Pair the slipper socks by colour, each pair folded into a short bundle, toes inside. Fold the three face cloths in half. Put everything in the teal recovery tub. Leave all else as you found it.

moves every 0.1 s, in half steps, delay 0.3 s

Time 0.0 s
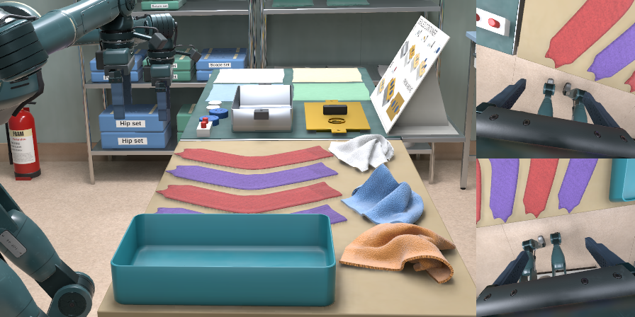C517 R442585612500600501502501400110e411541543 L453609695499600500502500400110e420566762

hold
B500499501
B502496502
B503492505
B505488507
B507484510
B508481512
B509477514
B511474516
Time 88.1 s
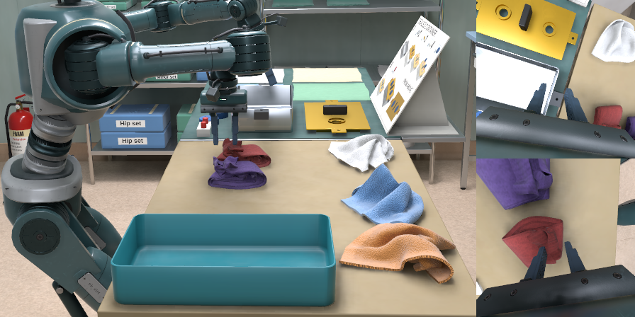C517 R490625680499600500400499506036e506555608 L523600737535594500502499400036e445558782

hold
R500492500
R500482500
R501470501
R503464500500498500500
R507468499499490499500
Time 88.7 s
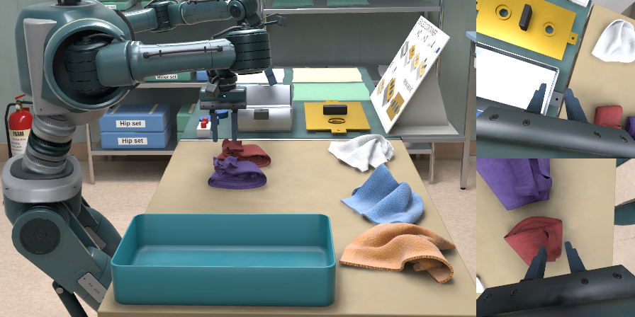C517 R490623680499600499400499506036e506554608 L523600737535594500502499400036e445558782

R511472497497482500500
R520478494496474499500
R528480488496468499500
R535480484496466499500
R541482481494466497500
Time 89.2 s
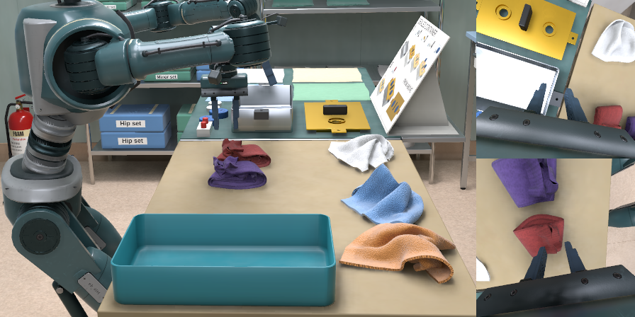C517 R492615680500600499400500499036e505550607 L523600737535594500502499400036e445558782

R545484480494466497500
R548486477493466499500
R552488476493466499500
R555490476494466497500
R555492476496466499500
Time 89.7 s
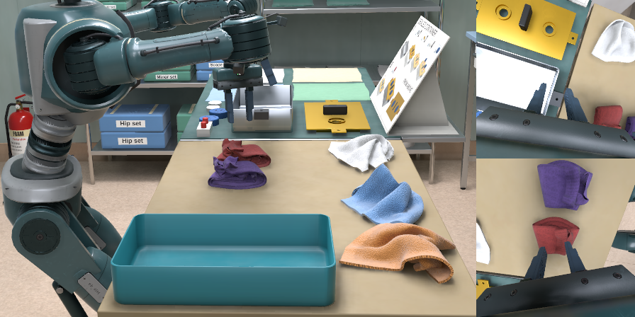C517 R501610676503600495405501468036e505548604 L523600737535594500502499400036e445558782

R554494474496466499500
R551496477494466497500
R549496478494466497500
R548498480496466496500
R547500481496466493500
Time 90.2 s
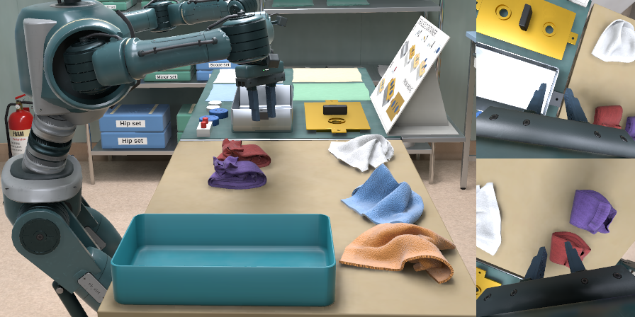C517 R516607669507599492420500440036e504548599 L523600737535594500502499400036e445558782

R545502483497468492500
R545502483497468492500
R545502483497466492500
R547504484497466492500e497496486
R545506486497466492500
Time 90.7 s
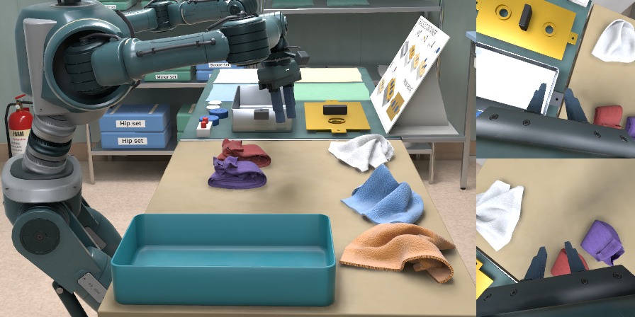C517 R529607664515598491442501419036e504548596 L523600737535594500502499400036e445558782

R544506484497466492500
R545508483497468492500
R547508484499468490500
R545510486499466490500
R544512484497466492500
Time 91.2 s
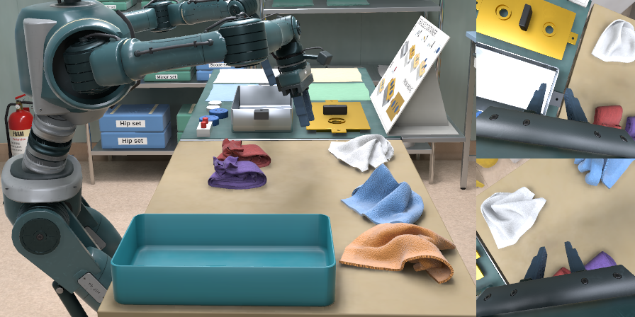C517 R541608660525597495470502405036e503548592 L523600737535594500502499400036e445558782

R542514486499468493500
R541514487499470493500
R535512487499474493500
R528510491497478494500
R521508493499484496500
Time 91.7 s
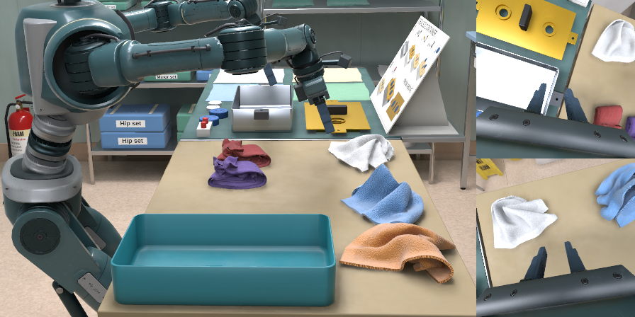C517 R553611656533594502501502400036e503551587 L523600737535594500502499400036e445558782

R516506496500490497500
R508504497500494497500
hold
hold
hold
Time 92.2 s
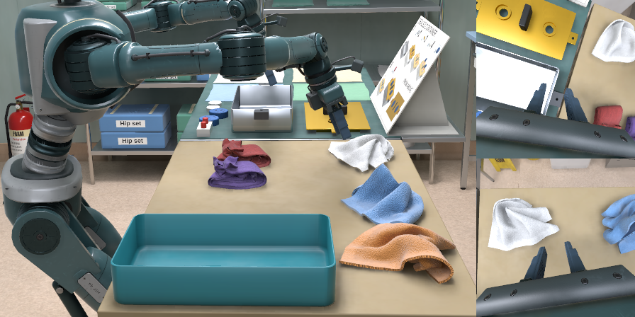C517 R560614653536593507519500402036e502553585 L523600737535594500502499400036e445558782

R503500503 L507502490500502500500
R509504506500496500500 L518504479501504499500
R514508508499492501500 L532510464500506497500
R518512510500490500500 L541514453499508496500
R520512511500490500500 L545518449500510494500
R518514510501490501500 L545520449500510494500
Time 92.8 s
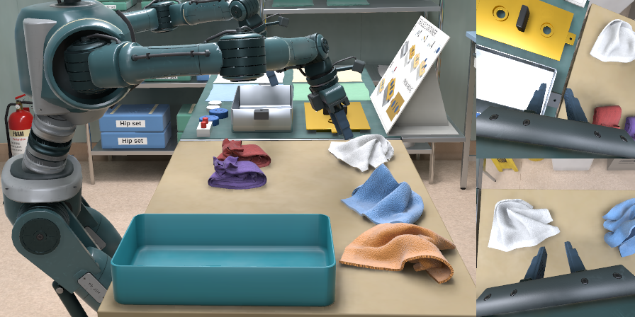C517 R561614654537593508520500402036e503553585 L524601736535594500501499400036e447559781

R517514511501488501500 L545522452500508494500
R516516510500488500500 L544526456500508494500
R514516508500490500500 L542528457500510494500
R513516507500490500500 L542528457501510496500e529510462
R511516508500488500500 L541528459500510494500e528510463
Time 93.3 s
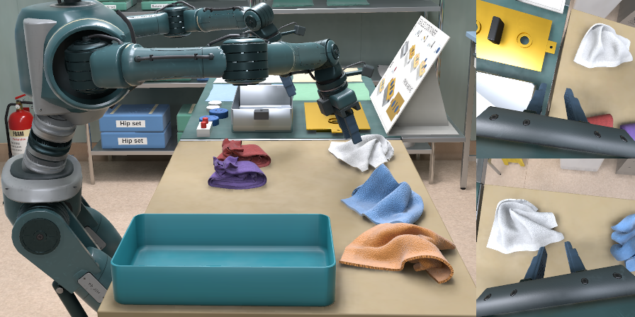C517 R566618656535593512530500405036e504556589 L537606722539592497493499400036e458562772

R510518507500490500500 L541530462500510494500e524514464
R509520506500492500500 L539536466499508496500e525516463
R509516506 L542534466499506496500e524516459
R506522503500498500500 L539540469500506497500
R506520503 L537542469500506497500
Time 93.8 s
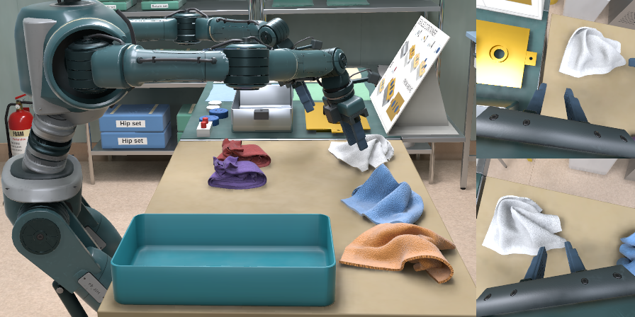C517 R569623658534593515540500408036e504559592 L548614711542590493484500401036e466565761

R504526501 L535550473499506496500
R506522503 L535548476499506496500
R501518501 L527540481500504497500
R500512500 L518526487
R500506500 L508514494
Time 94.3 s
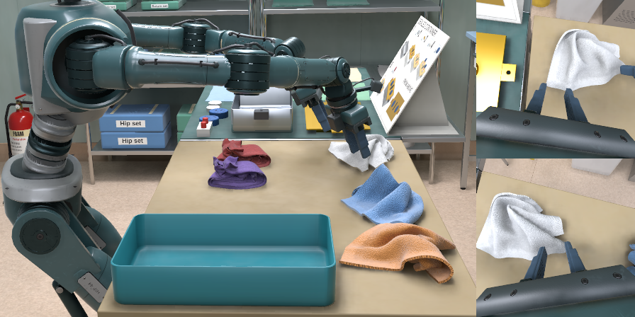C517 R571628659534593516542500409036e505562595 L558625703544589490478500402036e472571750

hold
hold
hold
R499502501 L500504500
R500510503 L500510500
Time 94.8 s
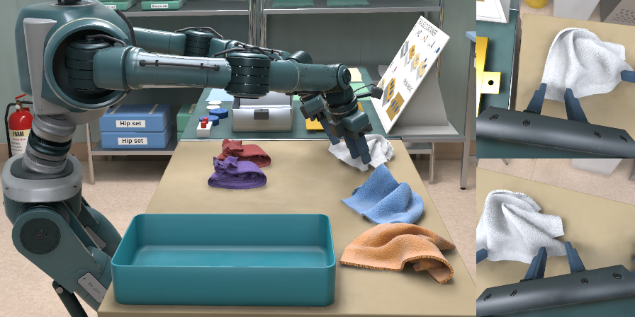C517 R571631660534593515542500409036e505564595 L563631700545589489477500403036e473575744

R499516504 L500514500
R499516504 L500516500
R499514501 L500514500
R500510500 L500510500
R501508499 L500508500
R500508500 L500510500
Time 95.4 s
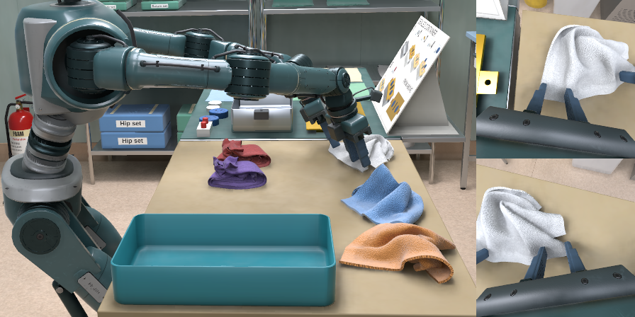C517 R571633660534593516542500409036e505565596 L563634700545589489477500403036e473576743

R500508500
R500508500 L500508500
hold
R500508500
R500510500500498500496 L500510500500502500496
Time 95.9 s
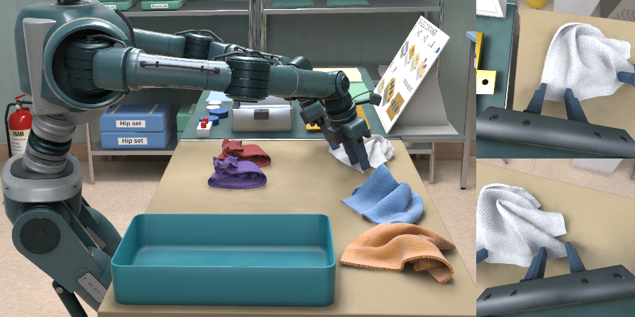C517 R571635660534593516542500409036e505566597 L563635700546588489477500403036e473577743

L500510497
R499508501499500501496 L500508497501500501496
L499510496
R497510503499500501497 L499510499501500501496
R499510504 L499510496
R499508504499500501496 L500510497501500501497
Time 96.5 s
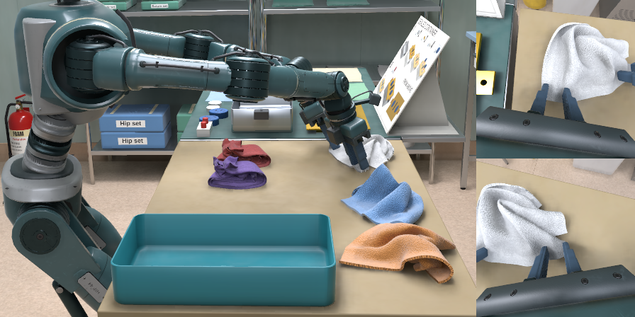C517 R571635661534593516542500409028e505566596 L563635699546588489476500403028e473577743

R497508506 L499510496
R497510503501500501497 L499510496500500503496
R497510503501500501500 L499510496
R497508503499500501496 L499508496500500500497
R497510506 L499510496500500500500
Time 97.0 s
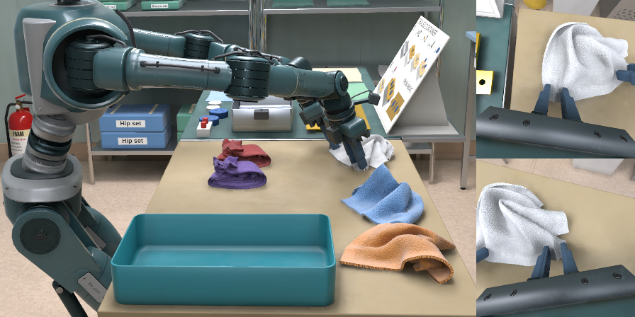C517 R571635662534593516542500409018e505566597 L562635698546588489476501403017e473577743

R497510506499500501493 L499510496500500503493
R496508507501500501493 L497510492500500503493
R497510506 L499510493
hold
R497510503499500501500
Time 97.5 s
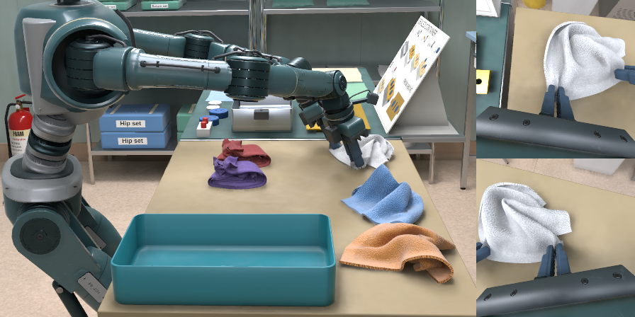C517 R570635663534593516542500409006e505566598 L562635697546588489476500403006e473577742

hold
R499508501
hold
R499510501
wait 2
R499500501501498501500 L500502500500498503500
R497490500 L500492500500496503500
R497476500503496500500 L501476499499492504500
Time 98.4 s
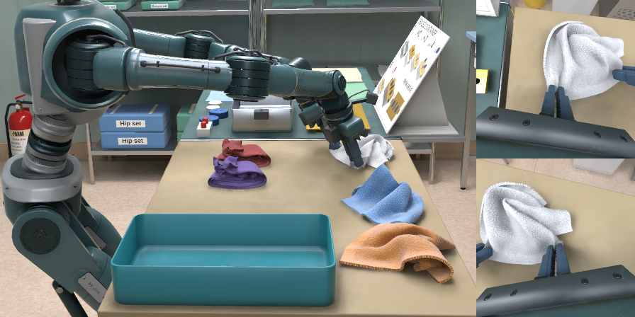C517 R570635663534593516542500409006e505566598 L562635696546588489476500403006e473577742

R497460500504494499500 L500460500497490506500
R496448499506494497500 L500450500497488506500
R494444500506494497500 L500444500497486506500
R494442497506496497500 L500442500497488506500
R494442497506502500500 L499442499496490504500
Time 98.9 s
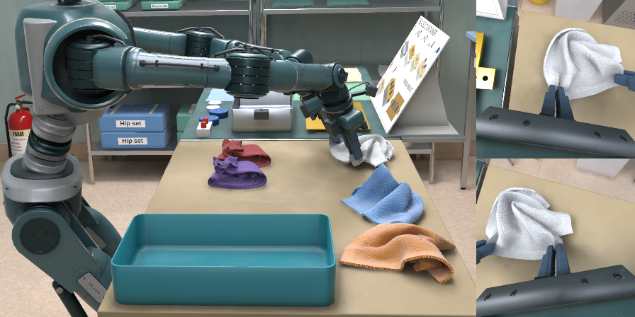C517 R569629663534592519545502411005e505564595 L562629696543590491482498402005e474574741

R494442497506506503500 L497444497496492501500
R491442497506508503500 L497442497494494500500
R491442494504510501500 L494442497494494500500e499468510
R490442493504512501500 L491442494494494500500
R490444493506512503500 L490444496494494500500
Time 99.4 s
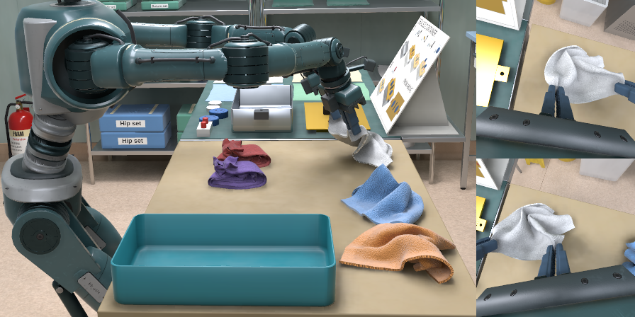C517 R568613663535591524545506411005e504557590 L562613696541591492492495400005e475567741

R490446493506510503500 L491446497494494500500
R487446493503510503500 L490444496496496501500
R484446493501508504500 L489446494497496503500
R484446493501508504500 L487446493497496503500
R483448492503508506500 L484448493497498503500
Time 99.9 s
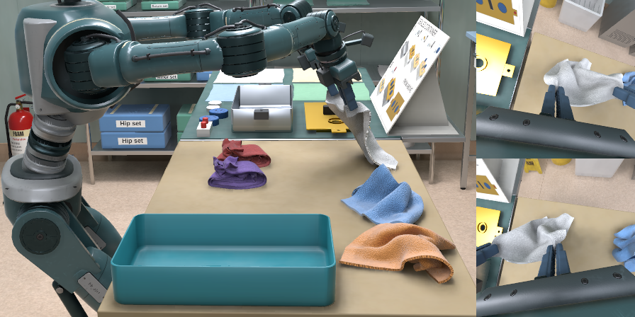C517 R565598661536590524535511407005e503551586 L560598695542590489497489401005e475560743

R480448492501508504500 L482448493497498506500
R476448490501508504500 L479448493497496506500
R473448490501508504500 L477448492e496468501
R473448490501508504500 L476448493497496503500e494468503
R472448492501508504500 L476450493496496504500e494468500
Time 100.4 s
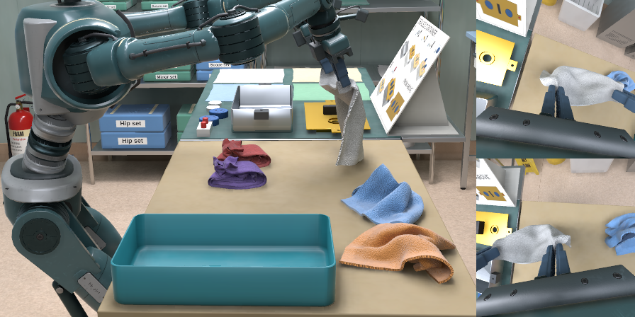C517 R560584659534591523528513405005e501544584 L555584693539591488500487401005e475553742

R472452492501508504500e489470492 L474452492497498506500e494474497
R472456492501508504500 L474454492499498504500
R474462492501506504500 L476462490
R482472493500504503500 L482472493499498501500
R487480496500504503500 L489482497
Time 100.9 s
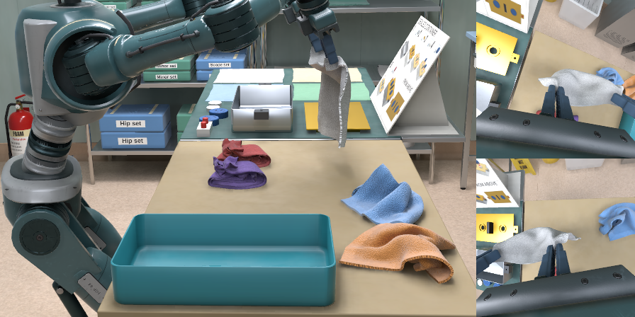C517 R553570656532592522520516403005e498538582 L549570691536592487503485401005e474545742

R493490499 L494490500499498501500
hold
hold
hold
hold
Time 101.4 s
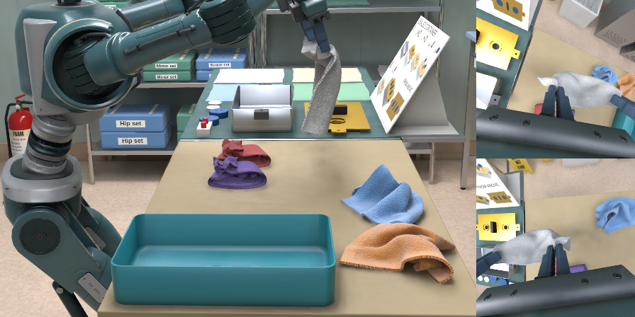C517 R549564655531593521516517403005e497534580 L545564690535593486505483402005e473542743

hold
hold
hold
hold
hold
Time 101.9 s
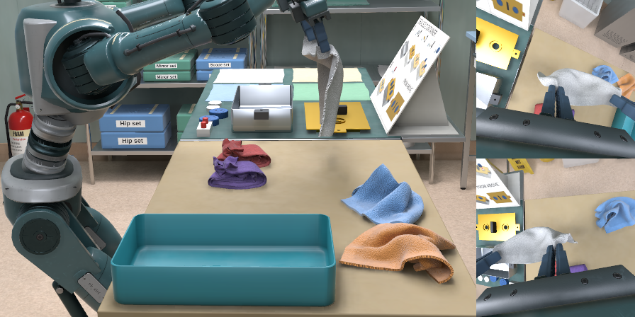C517 R549564655531593521516517403005e497534581 L545564690535593486505484402005e473542742

hold
hold
hold
hold
hold
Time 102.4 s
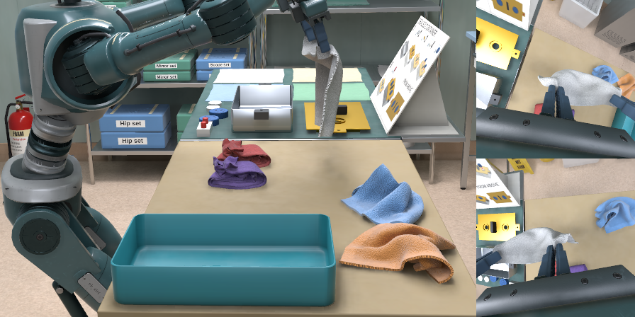C517 R549564655531593521516517403005e497534581 L545564690535593486505484401005e473542742

hold
hold
hold
hold
hold
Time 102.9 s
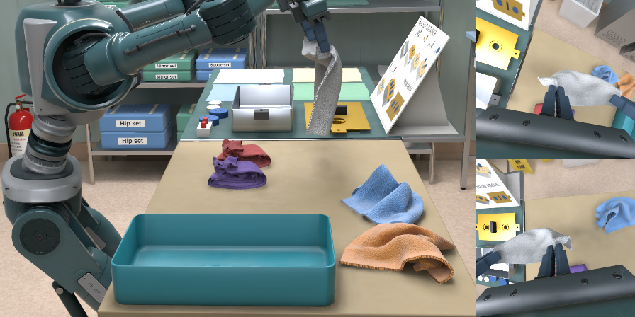C517 R549564655531593521516517403005e497534581 L545564690535593486505484401005e473542742

hold
hold
hold
hold
hold
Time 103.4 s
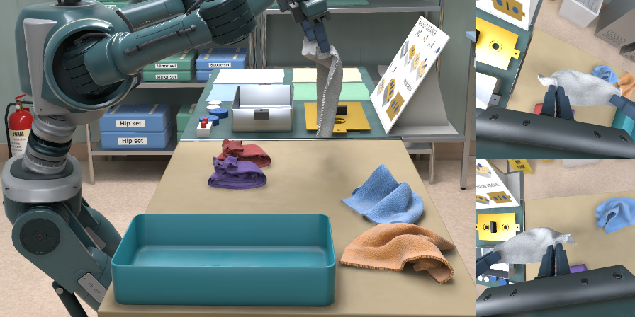C517 R549564655531593521516517403005e497534581 L545564690535593486505484401005e473542742

R494500500500502503500 L499500501500502503500
R487498501499506504500 L496500504501506504500
R480498506499510507500 L490498507501510507500
R473500507499512510500 L486498511501512510500
R466500509500514511500 L486500514501514513500
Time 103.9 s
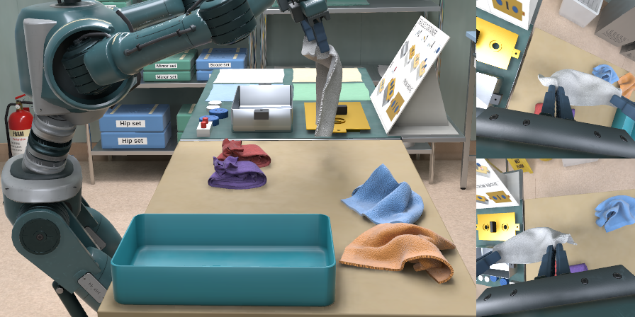C517 R548564655530593521515517403005e497534581 L545564690534593486504484401005e473542742

R463498509500516514500 L485500516503516514500
R462498510500518514500 L485498516503518514500
R462498513500518514500 L485500516503516514500
R460500514499518516500 L483500517504516516500
R460500514499518516500 L482500516504518516500
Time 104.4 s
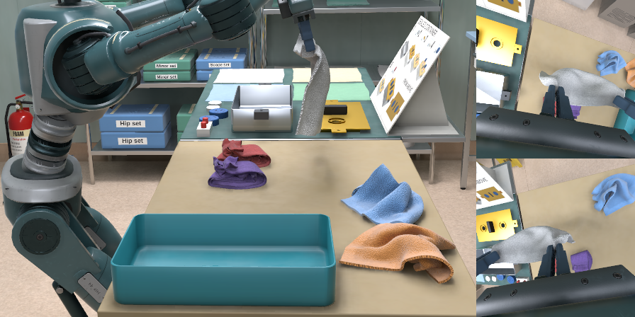C517 R540564657522596517501517401005e497532582 L541564694522596484493485401005e473541742

R460500514499516513500 L482500516503518514500
R460500514499516513500 L482502516503516514500
R462500516500518514500 L483500517506516514500
R461500517502518516500 L483500517507516513500e500484492
R459502519503516514500 L482500519507516513500e496478496
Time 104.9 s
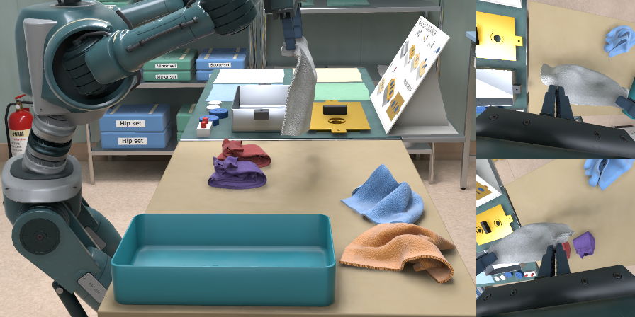C517 R529564661512598513483515403005e497530586 L537564698506599485479486403005e473540740

R461502520504516516500 L482500519507516513500e494478494
R459502521504516516500 L482502519509518514500e494484492
R459500521503516514500 L480500517509518511500e497484494
R459500524503516514500 L480500517509518511500e494482494
R458500526506516514500 L480500520509516511500e496478493
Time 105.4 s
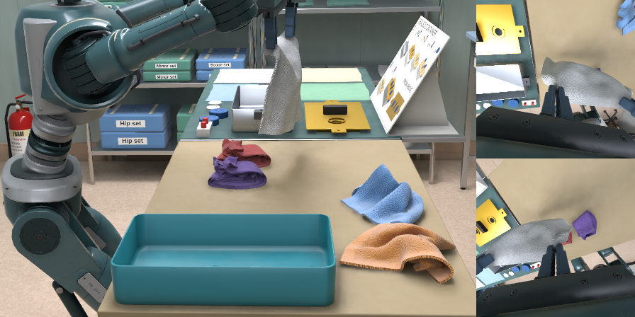C517 R519564666501599514466514407005e497529588 L532564703492599491466489407005e473537738

R458502526506516514500 L482502519510516513500e493476490
R459502524503516514500 L480502517510516513500e491474492
R462502524503516514500 L483500517509516511500e490474490
R466500523503514511500 L485500518507514510500e493478493
R475500517503510508500 L489500514504510507500e493484496
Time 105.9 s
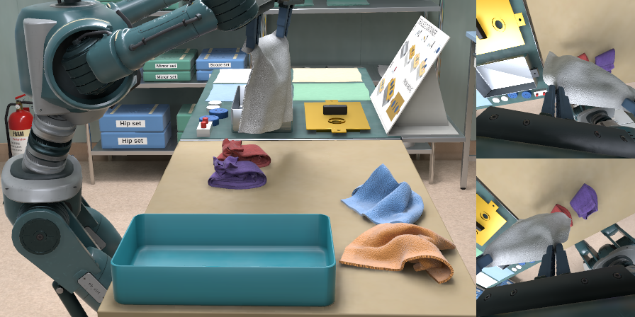C517 R508564673490598519451512414005e498529591 L527564707481598501453491412005e472531736

R480500511501506507500 L492502509503506506500e494488497
L496502504
R497500500
hold
hold
